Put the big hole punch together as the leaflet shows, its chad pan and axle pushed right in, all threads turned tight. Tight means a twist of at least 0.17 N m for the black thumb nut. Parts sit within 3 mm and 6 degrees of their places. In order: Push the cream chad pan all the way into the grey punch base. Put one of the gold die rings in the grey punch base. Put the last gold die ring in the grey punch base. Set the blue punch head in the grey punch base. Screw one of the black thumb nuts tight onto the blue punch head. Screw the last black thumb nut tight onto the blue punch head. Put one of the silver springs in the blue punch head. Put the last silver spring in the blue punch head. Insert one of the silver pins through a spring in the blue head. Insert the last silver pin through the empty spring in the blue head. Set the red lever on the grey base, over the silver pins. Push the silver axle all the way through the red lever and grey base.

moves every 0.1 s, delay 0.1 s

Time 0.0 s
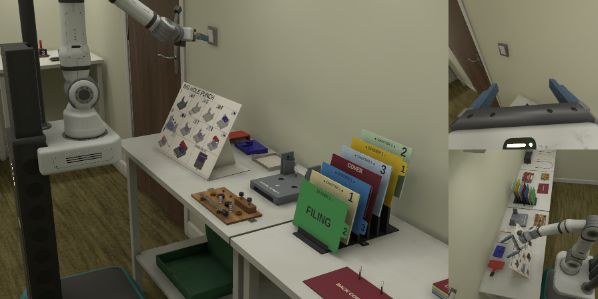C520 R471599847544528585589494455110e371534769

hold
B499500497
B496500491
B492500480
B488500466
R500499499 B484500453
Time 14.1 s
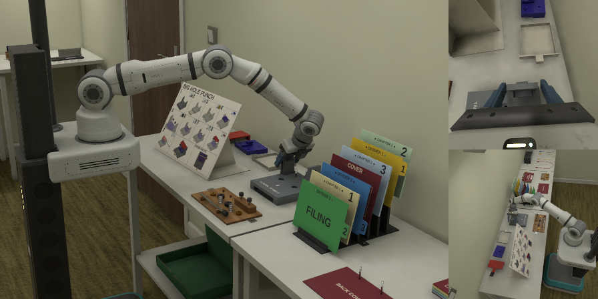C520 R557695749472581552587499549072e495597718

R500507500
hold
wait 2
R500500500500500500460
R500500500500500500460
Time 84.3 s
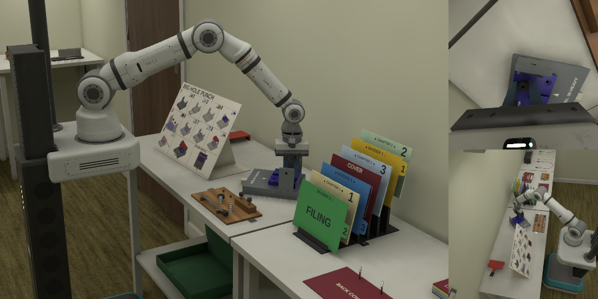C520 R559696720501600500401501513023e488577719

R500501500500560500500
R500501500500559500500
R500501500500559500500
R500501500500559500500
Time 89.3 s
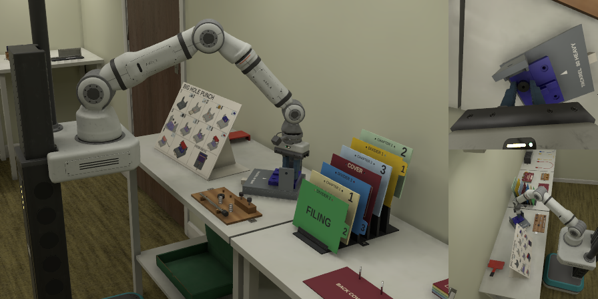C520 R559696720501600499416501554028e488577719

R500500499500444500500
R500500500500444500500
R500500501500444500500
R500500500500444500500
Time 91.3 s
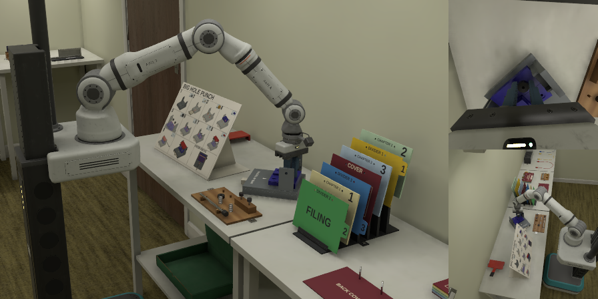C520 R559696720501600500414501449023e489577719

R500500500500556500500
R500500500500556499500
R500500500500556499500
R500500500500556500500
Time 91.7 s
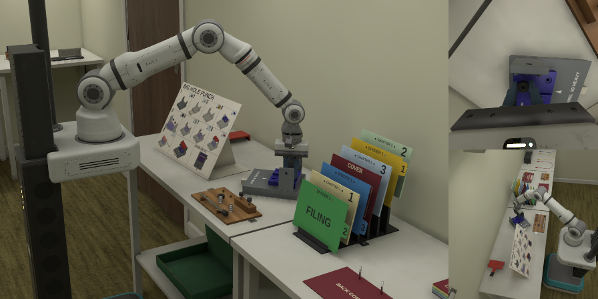C520 R559696720501600500403501524023e489577719

R500500500500557500500
R500500500500557500500
R500500500500556500500
R500500500500556500500
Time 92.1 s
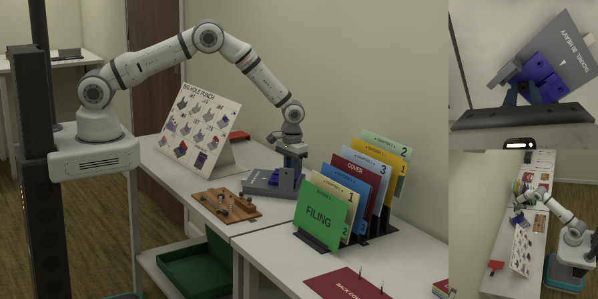C520 R559696720501600500449501586023e488577719

R500500500500556500500
R501500500500556500500
R501500500500556500500
R501500500500556500500
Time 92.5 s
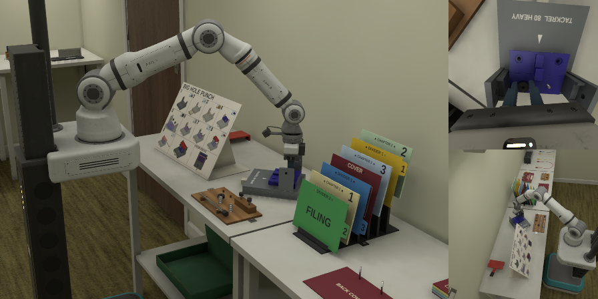C520 R559696720501600500524500597023e489577719

R501500499500557500500
R500500499500557500500
R500500499500556499500
R500500499500556500500
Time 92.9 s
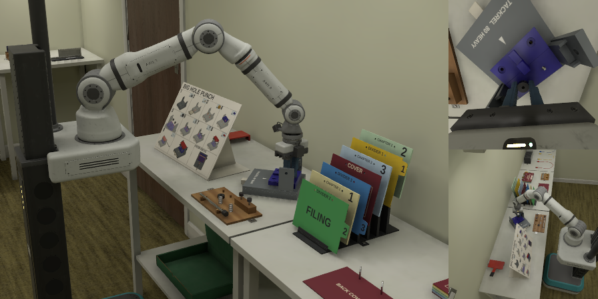C520 R559696720501600500586499551023e489577719

R500500499500556500500
R500500499500556500500
R500500499500556500500
R500500499500557500500
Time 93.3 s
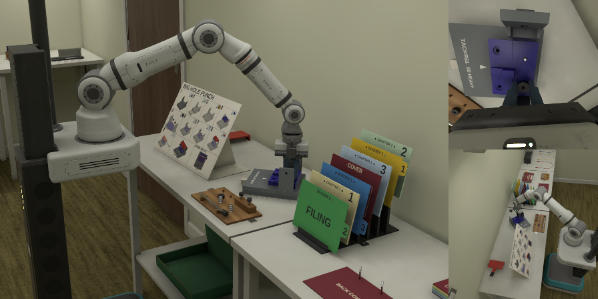C520 R559696720501600500597499476023e489577719

R500500499500557500500
R500500499500556500500
R500500499500556500500
R500500499500544500500
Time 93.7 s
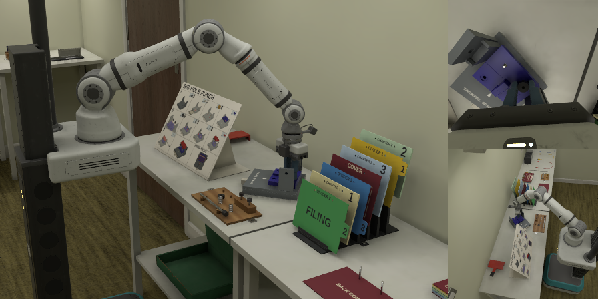C520 R559697720502600500551499414023e489577719

R500500499500524500500
hold
hold
hold
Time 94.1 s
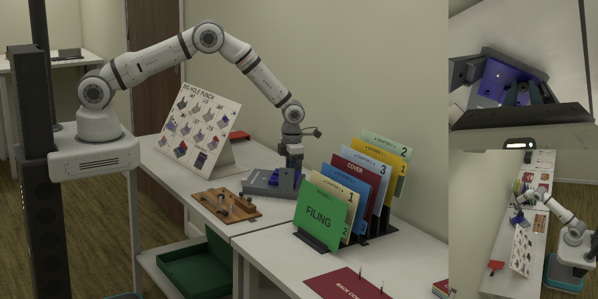C520 R559697720502600500522499403023e489577719

R499499500500499500510
R499499500500499500505
hold
R500500500
hold
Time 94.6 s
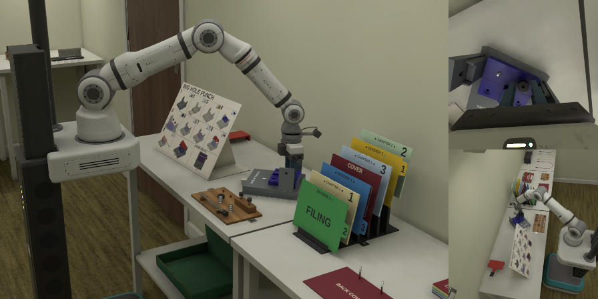C520 R559696720502600500523499403031e488577719

hold
R500500500500488500500
R500500500500468500500
R500500500500451500500
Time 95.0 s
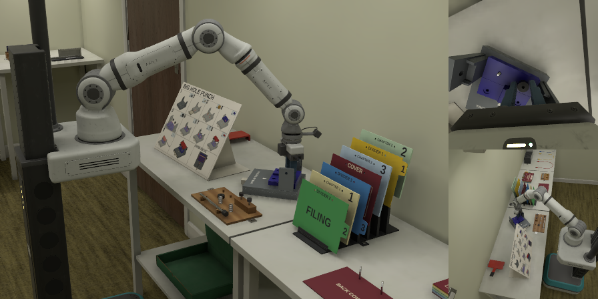C520 R559696720502600500528499404028e488577719

R500499500500445500500
R500499500500444500500
R500499500500444500500
R500500500500444500500
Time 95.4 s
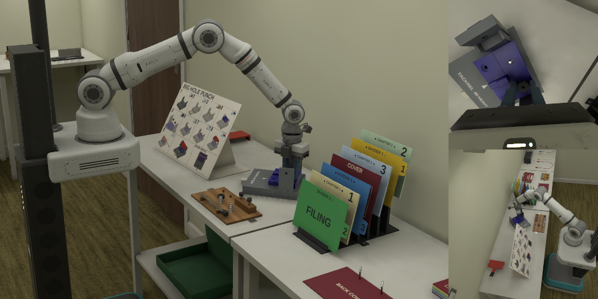C520 R559696720501600500584499446028e488577719

R500500500500444500500
R500500500500444500500
R500500500500444500500
R499500499500443500500
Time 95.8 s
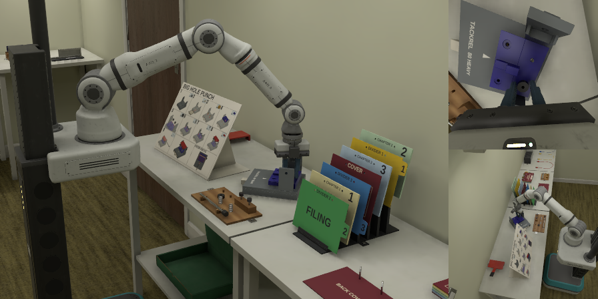C520 R559696720501600500598499521028e489577719

R499500499500443500500
R500499500500444500500
R500499500500444500500
R500500500500444500500
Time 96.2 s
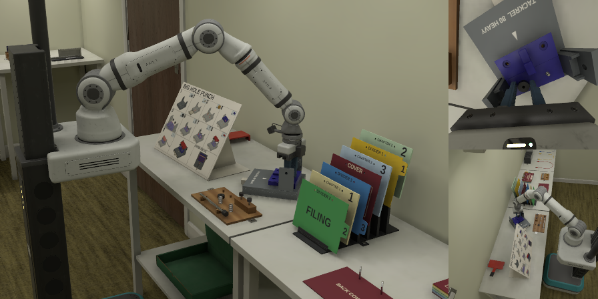C520 R559696720501600500554499584028e489577719

R500500500500444500500
R500500500500444500500
R500500500500444500500
R499500500500444500500
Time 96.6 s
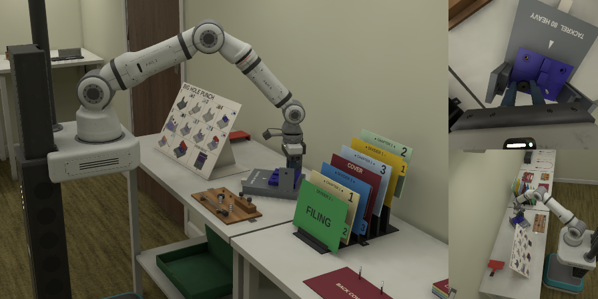C520 R559696720501600500478500598028e489577719

R500500500500444500500
R500499500500444499500
R500499500500444499500
R499499500500444500500
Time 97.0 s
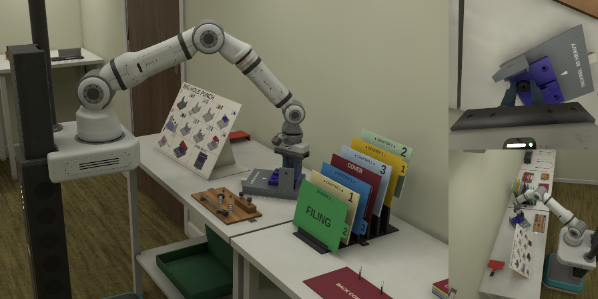C520 R559697720501600500416501554028e489577719

R500500500499443500500
R500500500500443500500
R500500500500444500500
R500500499500444500500
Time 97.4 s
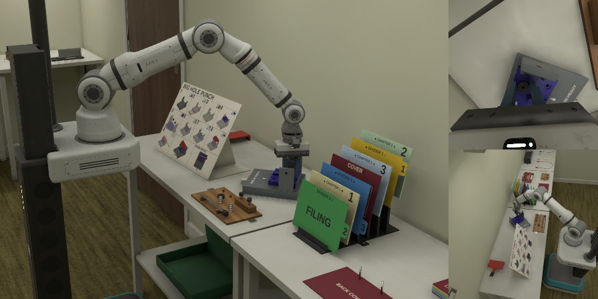C520 R559696720501600500402501478028e489577719

R500500500500444500500
R500500500500456500500
R500499500500477500500
R500500500500493500500
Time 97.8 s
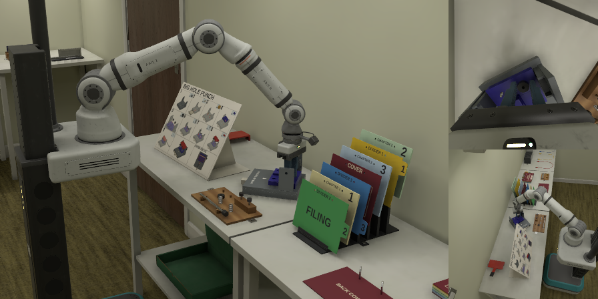C520 R559697720501600500442500418028e489577719

hold
R499500500500500500490
hold
hold
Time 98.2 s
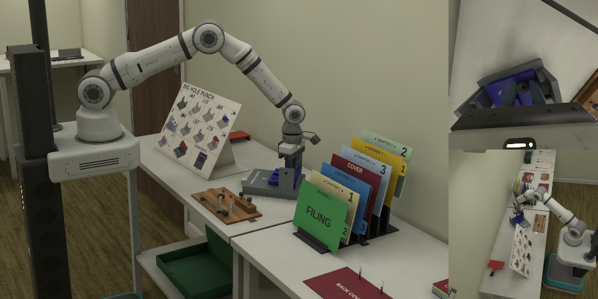C520 R559697720501600500447500415028e489577719

hold
hold
R500499500500500500494
R500499500500512500500
R500499500500533500500
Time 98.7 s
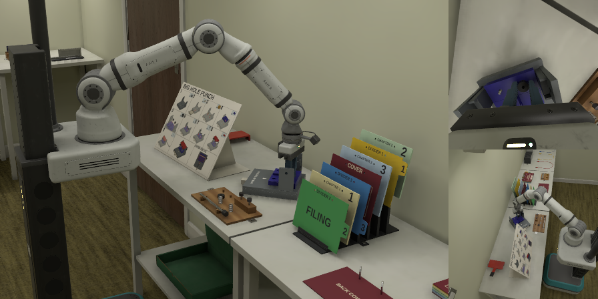C520 R559697720501600500447500415023e489577719

R500499500500549499500
R500499500500555499500
R500499500500556500500
R500499500500556500500
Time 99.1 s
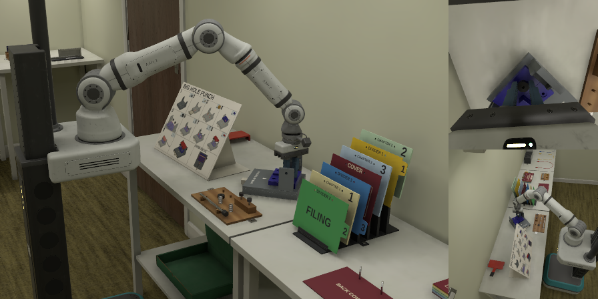C520 R559697720501600499410501457023e488577719

R500499500500556500500
R500499500500556500500
R500499500500557500500
R500499500500557500500
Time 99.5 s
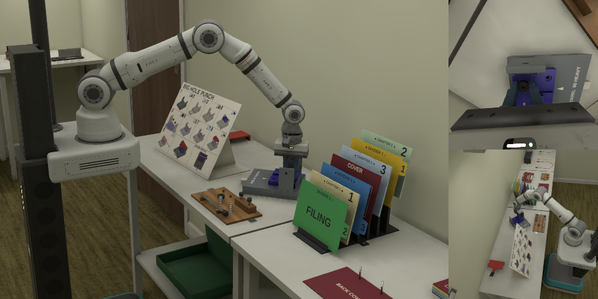C520 R559697720501600499406501534023e489577719

R500499500500556500500
R500499500500556500500
R500499500500556500500
R500499500500556499500
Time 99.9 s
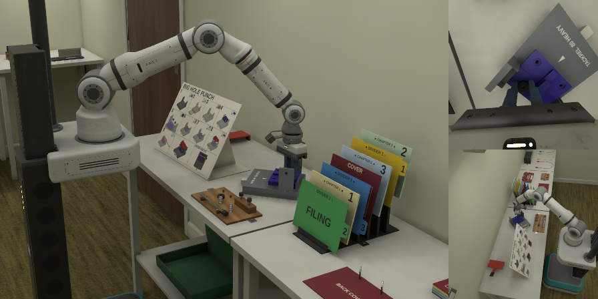C520 R559697720501600500457501590023e489577719

R500499500500556499500
R500499500500556500500
R500499500500556500500
R500499500500557500500
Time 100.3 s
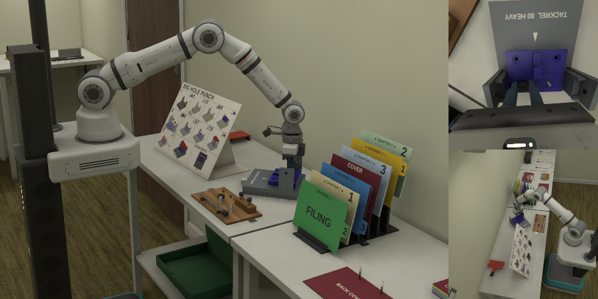C520 R559697720501600500534500594023e489577719

R500499500500557500500
R500499500500556500500
R500499500500556500500
R500499500500556500500
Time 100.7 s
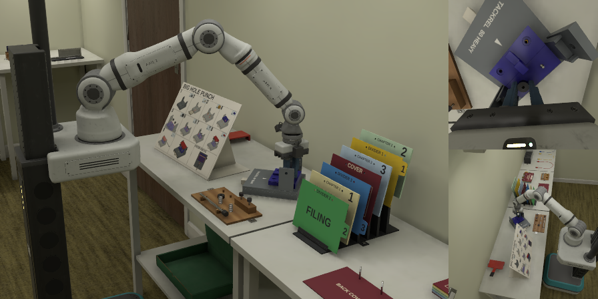C520 R559697720501600500590499543023e489577719

R500499500500556500500
R500499500500556500500
R500499500500557500500
R500499500500557500500
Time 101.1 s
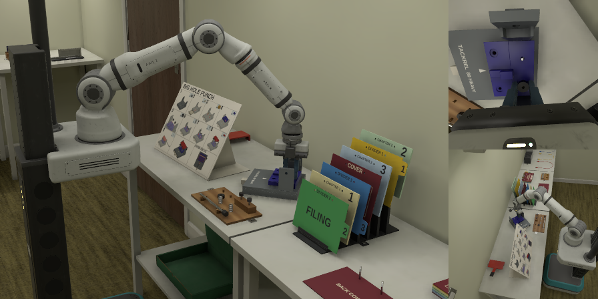C520 R559697720501600500594499466023e489577719

R500499500500556500500
R500499500500556500500
R500499500500544500500
R500499500500524500500
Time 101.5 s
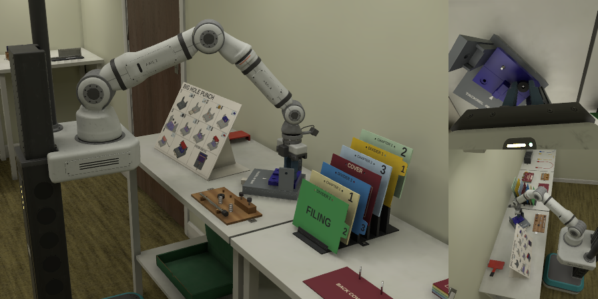C520 R559697720501600500543499410023e489577719

hold
hold
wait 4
R500498500
hold
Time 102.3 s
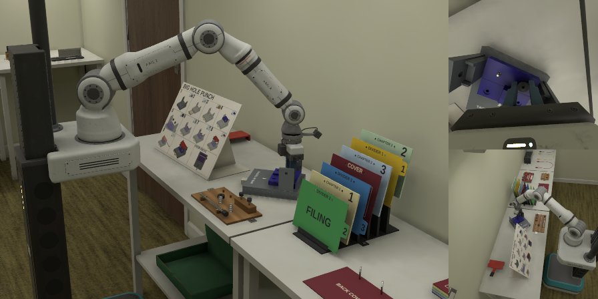C520 R559697720501600500523500403023e489577719

hold
R500498500500500500510
R500498500500500500505
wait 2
R499500499500488500500
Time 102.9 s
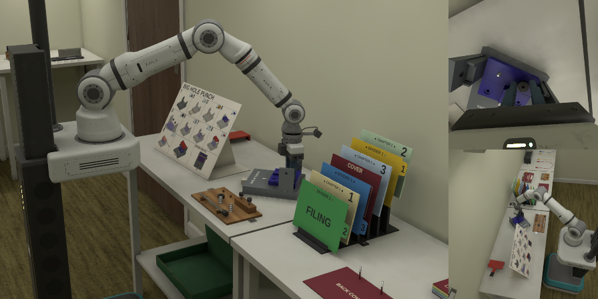C520 R559696720501600500523499403028e488577719

R499500499500467500500
R500500500500451500500
R500500500500445500500
R500500500500444500500
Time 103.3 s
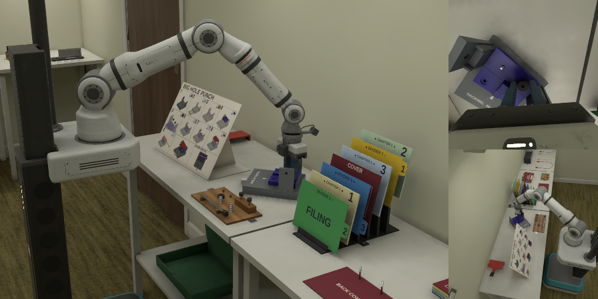C520 R559696720501600500558499418028e488577719

R499500500500444500500
R500500500500444500500
R500500500500444500500
R500500500500444500500
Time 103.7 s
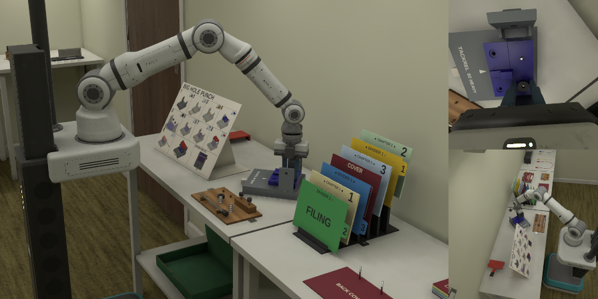C520 R559696720501600500598499483028e488577719

R500499500500444500500
R500499500500444500500
R500500500500444500500
R499500500500444500500
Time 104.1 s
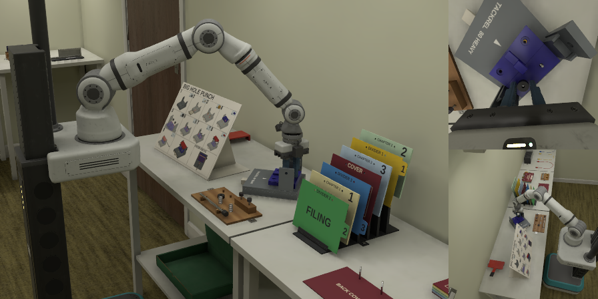C520 R559696720501600500582499557028e488577719

R500500500500443500500
R500499500500443500500
R500500500500444500500
R500500500500444500500
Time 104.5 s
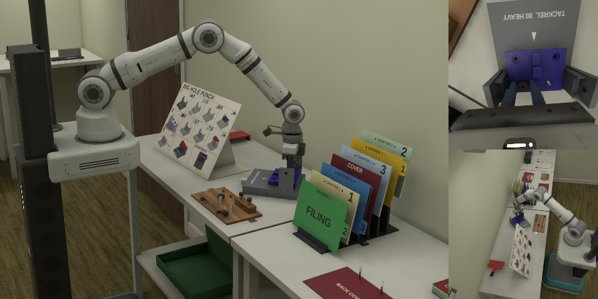C520 R559696720501600500517500599028e488577719

R500500500500444500500
R500499500500444500500
R499499500500444500500
R500500499500444500500
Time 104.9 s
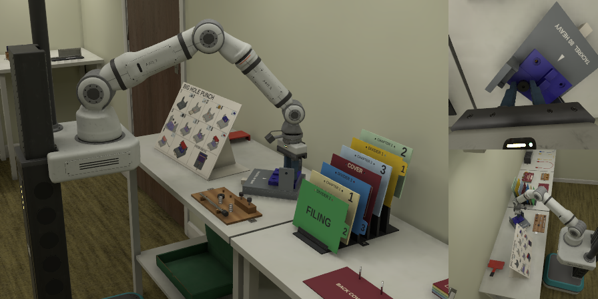C520 R559696720501600500443501582028e489577719

R500500499500444500500
R500500500500444500500
R499499500500444499500
R499500500500443499500
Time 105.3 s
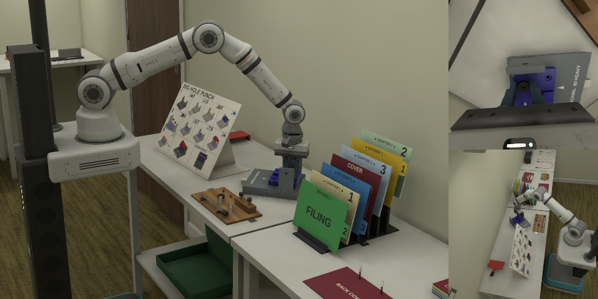C520 R559696720501600500402501518028e489577719

R500500500500444500500
R500500500499444500500
R500500500500444500500
R500499500500455500500
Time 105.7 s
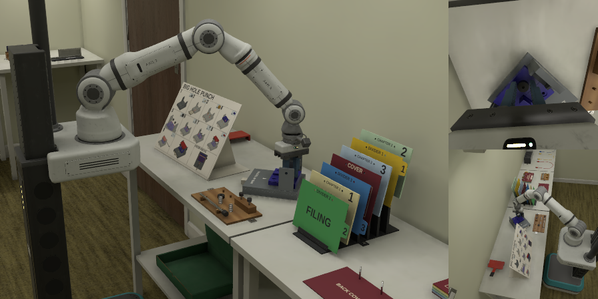C520 R559696720501600500418501443028e489577719

R500499500500476500500
hold
hold
R500500500500501500490
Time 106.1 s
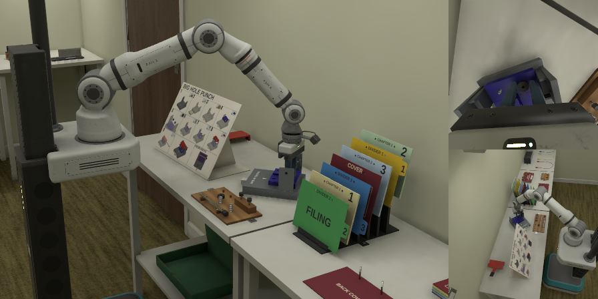C520 R559696720501600500448500415028e488577719

hold
hold
hold
R500500500500511500500
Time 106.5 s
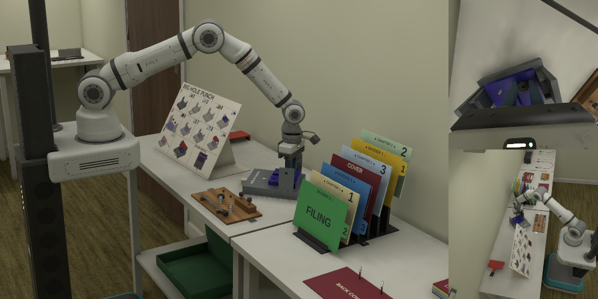C520 R559696720501600500447500415023e489577719

R500500500500532500494
R500500500500549500500
R500500499500556500500
R500500499500556500500
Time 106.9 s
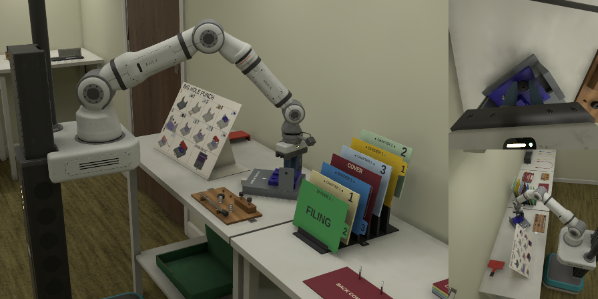C520 R559696720501600500420501440023e489577719

R500500499500556500500
R500500499500556500500
R500500499500557499500
R500500499500557499500
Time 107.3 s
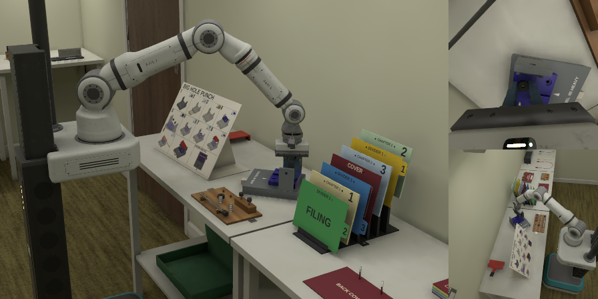C520 R559696720501600500403501524023e489577719

R500500499500556500500
R500500499500556500500
R500500500500556500500
R500500500500556500500
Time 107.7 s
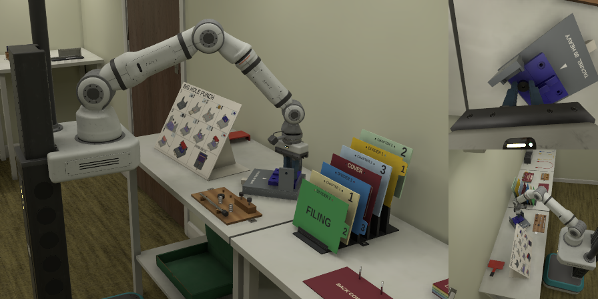C520 R559696720501600500441501580023e489577719

R500500500500556500500
R500500500500556500500
R500500500500556500500
R500500500500556500500
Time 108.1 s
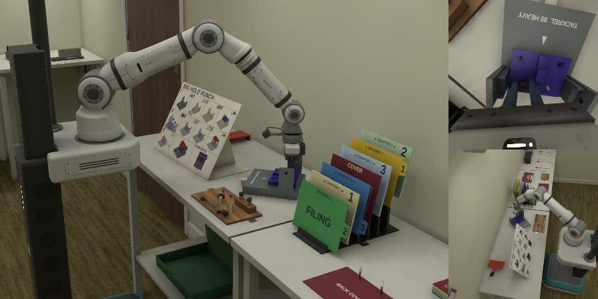C520 R559696720501600500515500599023e488577719

R500500500500557500500
R500500500500557500500
R500500500500556500500
R500500500500556500500
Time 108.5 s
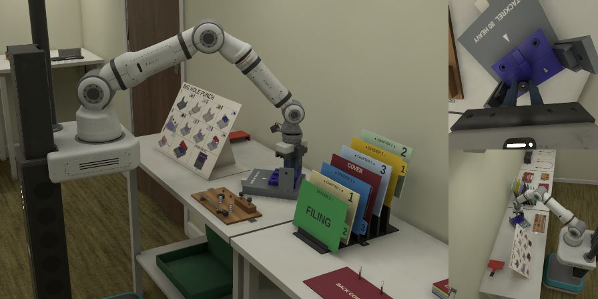C520 R559697720501600500581499559023e489577719

R500500500500556500500
R500500500500556500500
R500500500500556500500
R500500500500556500500
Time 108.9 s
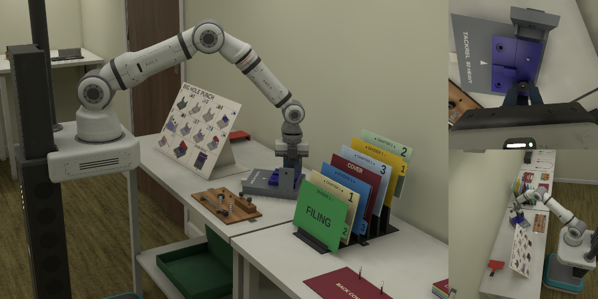C520 R559697720501600499599499485023e489577719

R500500500500557500500
R500500500500557500500
R500499500500556500500
R500499500500544500500
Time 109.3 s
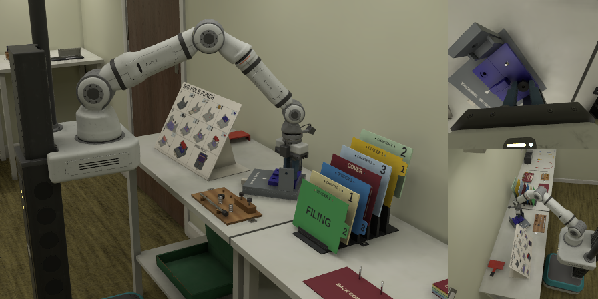C520 R559697720501600500559499419023e489577719

R500499500500524500500
hold
hold
hold
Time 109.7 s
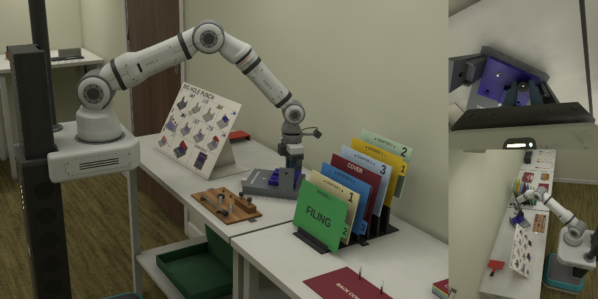C520 R559697720501600500522499403023e489577719

R500499500500500500510
R500499500500500500505
hold
hold
R500500500500488500500
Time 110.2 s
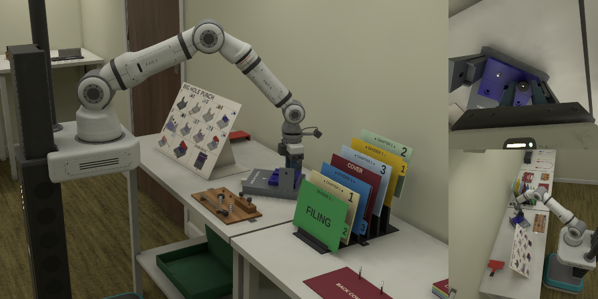C520 R559696720501600500522499403030e489577719

R500500499500467500500
R499500499500451500500
R499500500500445500500
R500500500500444500500
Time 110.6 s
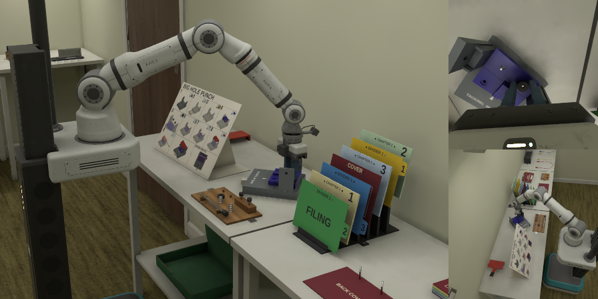C520 R559696720501600499557499418028e489577719

R500500500500443500500
R500500500500443500500
R500500500500444500500
R500499500500444500500
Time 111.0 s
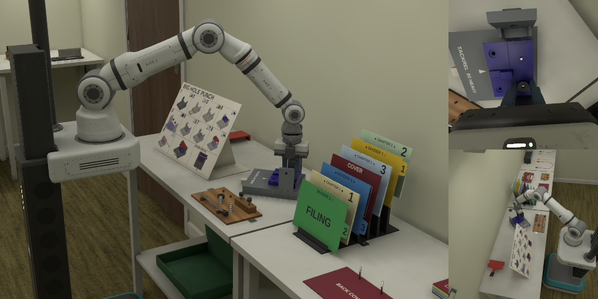C520 R559697720501600499599499483028e489577719

R500500500500444500500
R500500500500444500500
R500500500500444500500
R500499500500444500500
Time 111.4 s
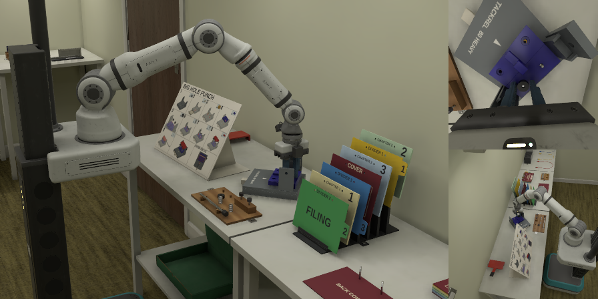C520 R559697720502600499582499557028e489577719

R499499500500444500500
R499500500500444500500
R500500500500444500500
R500500500500444500500
